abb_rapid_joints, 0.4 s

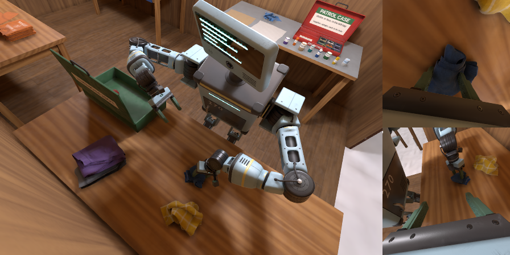R joints 116 82 -79 139 129 -56 -40, 325 -179 249, -1 77 -64, 100 -1 -3, 91. L joints 117 33 -113 122 -111 59 129, 410 81 21, 14 -21 -97, 54 -80 25, 58. Torso joints 407. Base. Camera 785 160 941, -53 -26 -81, -57 81 11
T_ROB_R: MoveAbsJ [115.6,82.4,-79.1,138.9,128.6,-55.9,-39.8], vmax, fine, tool0;
T_ROB_R: g_MoveTo 91.2;
T_ROB_L: MoveAbsJ [117.5,33.5,-113.1,122.4,-111.4,59.0,128.9], vmax, fine, tool0;
T_ROB_L: g_MoveTo 58.0;
Set_torso [406.6];
Set_base [0.0,0.0,0.0];

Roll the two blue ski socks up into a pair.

T_ROB_L: MoveAbsJ [116.2,34.7,-112.7,123.3,-115.6,56.9,130.3], vmax, fine, tool0;
T_ROB_L: g_MoveTo 45.6;
Set_base [-0.2,-0.2,0.0];
